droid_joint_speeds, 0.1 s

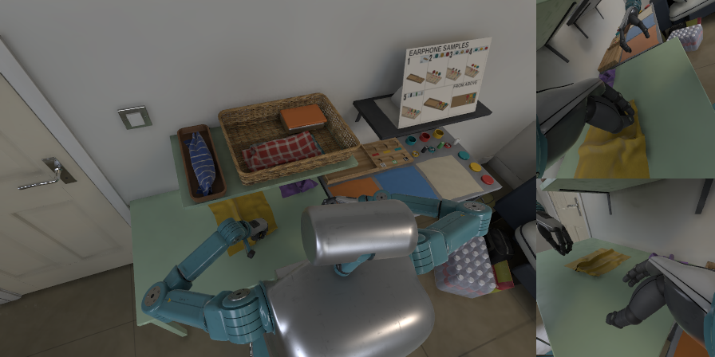R joints 46 84 -70 122 129 -20 -17, 372 -213 103, -24 66 -71, 93 38 4, 69, tips 15 4 124, 21 89 126, 4 89 125. L joints 43 48 -48 135 58 -70 10, 370 99 114, -5 -7 -100, -50 86 -4, 0, tips 15 -43 122, 22 -55 125, 4 -55 125. Torso joints 242. Base. Camera -13 260 1095, 53 -24 -81, -33 -94 6

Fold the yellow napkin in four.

[-0.14, -0.06, 0.15, -0.05, -0.14, -0.06, 0.16, 0.27, 0.000, 0.000, 0.000, 0.000, 0.000, 0.000, 0.000, 0.000, 0.000, -0.03, -0.03, 0.02, -0.08, 0.05, 0.00, -0.06, 1.00, 0.001, 0.002, 0.010, 0.001, 0.011, 0.002, 0.000, 0.000, 0.000, 0.071, 0.000, 0.000, 0.00]
